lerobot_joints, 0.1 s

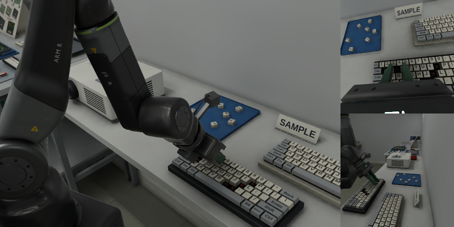R joints 43 35 132 -42 -28 -158, 370 -257 54, 60 -13 -79, -31 -95 -8, 26. Torso joints 442. Camera -225 -534 573, 72 46 -52, 49 -87 -10
{"j1.pos": 42.6, "j2.pos": 35.4, "j3.pos": 131.8, "j4.pos": -42.0, "j5.pos": -27.7, "j6.pos": -158.5, "grip.pos": 23, "t1.pos": 442.5}

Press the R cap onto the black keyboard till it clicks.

{"j1.pos": 41.5, "j2.pos": 33.8, "j3.pos": 131.1, "j4.pos": -45.9, "j5.pos": -28.0, "j6.pos": -155.9, "grip.pos": 23, "t1.pos": 442.8}
